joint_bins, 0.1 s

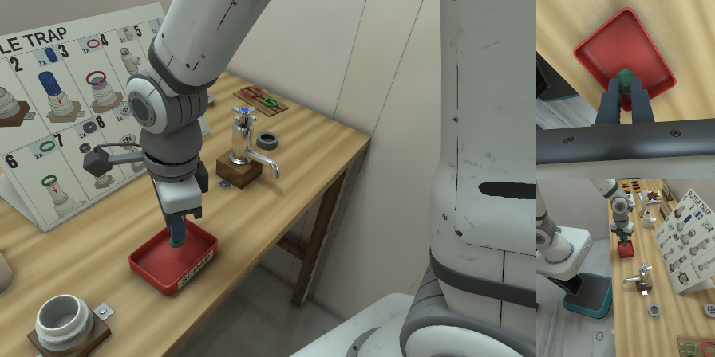R joints -23 17 132 0 31 -60, 406 146 900, 0 0 -100, 99 -13 0, 10. Torso joints 482. Camera 51 268 1332, 59 -47 -65, -53 -84 12

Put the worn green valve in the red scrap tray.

128 133 129 128 121 128 1 128
